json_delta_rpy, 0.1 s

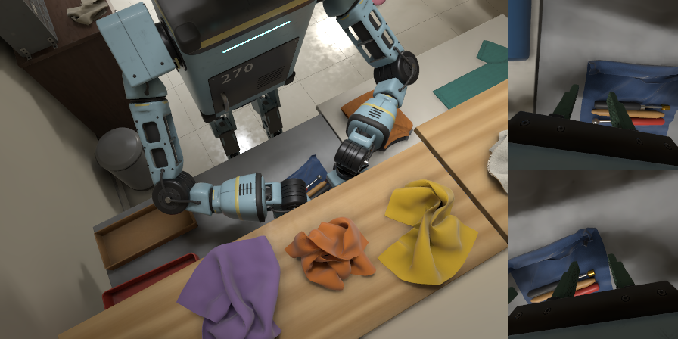R 459 -75 67, 15 -1 -99, -1 -100 1, 50. L 436 119 65, 14 0 -99, -1 -100 0, 50. Base. Camera 610 -234 1045, -35 13 -93, 47 88 -6

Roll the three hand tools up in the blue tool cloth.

{"right": {"position": {"x": 0.8, "y": 0.2, "z": -0.5}, "rotation": {"roll": 0.0, "pitch": -0.2, "yaw": 0.0}}, "left": {"position": {"x": -3.3, "y": -3.0, "z": 0.6}, "rotation": {"roll": 0.2, "pitch": -0.2, "yaw": 0.2}}}
